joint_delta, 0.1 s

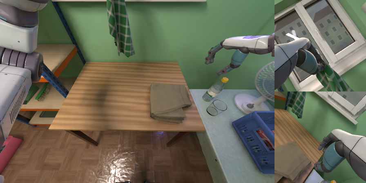R joints 95 92 -59 132 77 -53 27, 588 -361 1104, 17 6 -98, 93 33 18, 50, tips 21 23 153, 30 93 155, 6 94 155. L joints 105 27 -28 106 31 -81 30, 829 120 1473, 70 -15 -69, -68 15 -72, 0, tips 22 -45 154, 30 -65 155, 9 -64 155. Torso joints 438. Base. Head 0 52. Camera 212 0 1386, 62 0 -78, 0 -100 0

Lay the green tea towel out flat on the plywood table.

R500500500500500500500501t500500500i500500500m500500500 Lt504461482i498525488m498515492 B500500500
